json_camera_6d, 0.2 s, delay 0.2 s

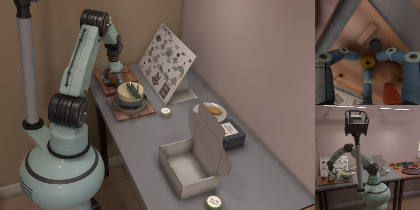R -235 -119 1896, -3 79 61, -59 -51 63, 40, tips 0 -28 132, 24 14 132, -24 14 132. Base. Camera 1082, 3 -80 -60
{"arm": {"position": [-0.235, -0.119, 1.896], "rotation": [-0.808, 0.334, -0.485, -0.588, -0.507, 0.631], "gripper": 0.040, "thumb": [0.000, -0.028, 0.132], "index": [0.024, 0.014, 0.132], "middle": [-0.024, 0.014, 0.132]}, "base": [0.000, 0.000, 0.000]}

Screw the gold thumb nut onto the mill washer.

{"arm": {"position": [-0.235, -0.117, 1.898], "rotation": [-0.808, 0.335, -0.485, -0.588, -0.507, 0.630], "gripper": 0.040, "thumb": [0.000, -0.028, 0.132], "index": [0.024, 0.014, 0.132], "middle": [-0.024, 0.014, 0.132]}, "base": [0.000, 0.000, 0.000]}
